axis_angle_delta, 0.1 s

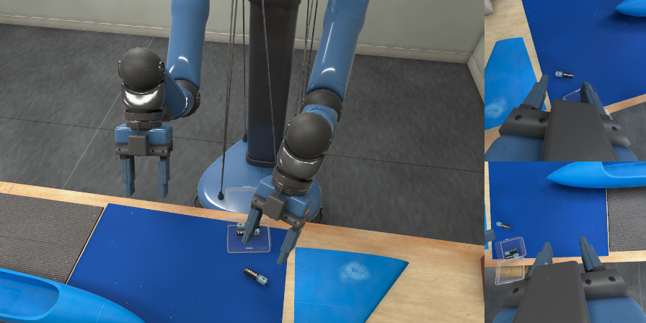R 711 -164 130, 53 5 -85, 10 -99 1, 55. L 769 74 82, 48 -22 -85, -42 -91 0, 65. Camera 1119 84 702, -66 -10 -74, -16 99 0

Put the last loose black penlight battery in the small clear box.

right position: 0.0 0.0 0.0
left position: 0.2 -0.1 -0.4; rotation: 0.22 0.36 0.91 0.1
